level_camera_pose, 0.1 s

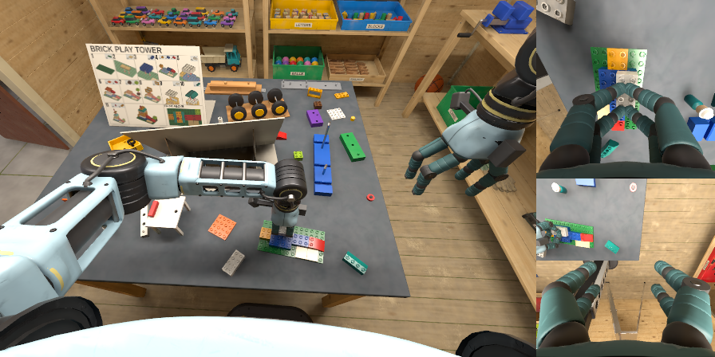R 310 334 218, 0 99 -11, 100 -1 -3, 75, tips 18 -46 131, 19 46 131, -19 45 131, -19 -46 131. L 42 595 240, 0 100 -2, 17 2 98, 0, tips 18 5 131, 19 -7 131, -19 -6 131, -19 5 131. Base. Head 4 56. Camera 1466, 0 83 56, 100 0 0
R577584304500599489600499497075t500500500i500500500m500500500r500500500 L511649310500600498517502598000t500500500i500500500m500500500r500500500 B500500500 E500500

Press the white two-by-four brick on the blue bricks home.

R577584304501599489600499497075 L511651310t500496499i500506498m500506498r500494498
